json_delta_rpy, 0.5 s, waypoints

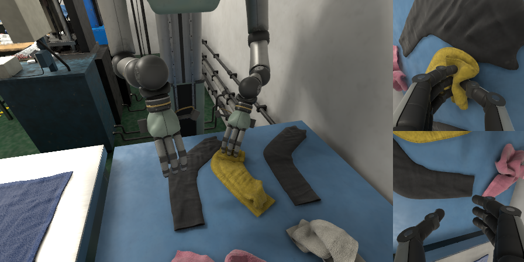R 525 -126 982, 37 6 -93, 92 14 37, 50, tips 0 -35 145, 23 32 146, 0 33 147, -23 33 146. L 404 92 866, 45 -39 -80, -66 45 -59, 8, tips 0 11 144, 23 -11 146, 0 -15 147, -23 -11 146. Base. Camera 898 -130 1378, -77 15 -62, 21 98 -2

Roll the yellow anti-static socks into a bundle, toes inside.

{"right": {"position": {"x": 0.2, "y": 0.2, "z": -0.1}, "rotation": {"roll": 0.3, "pitch": 0.0, "yaw": -0.1}, "grip": 0.40, "thumb": {"thumb_x": 0.0, "thumb_y": -0.5, "thumb_z": -0.2}, "index": {"index_x": 0.0, "index_y": 0.6, "index_z": -0.1}, "middle": {"middle_x": 0.0, "middle_y": 0.2, "middle_z": -0.3}, "ring": {"ring_x": 0.0, "ring_y": 0.1, "ring_z": -0.1}}, "left": {"position": {"x": -8.9, "y": 6.9, "z": -2.0}, "rotation": {"roll": -0.3, "pitch": 0.0, "yaw": -4.9}, "grip": 0.00, "thumb": {"thumb_x": 0.0, "thumb_y": -1.6, "thumb_z": 0.2}, "index": {"index_x": 0.0, "index_y": 1.5, "index_z": -0.5}, "middle": {"middle_x": 0.0, "middle_y": 6.5, "middle_z": -2.0}, "ring": {"ring_x": 0.0, "ring_y": 1.5, "ring_z": -0.5}}, "base": {"forward": -0.5, "left": 0.4, "turn_left": 0.0}}
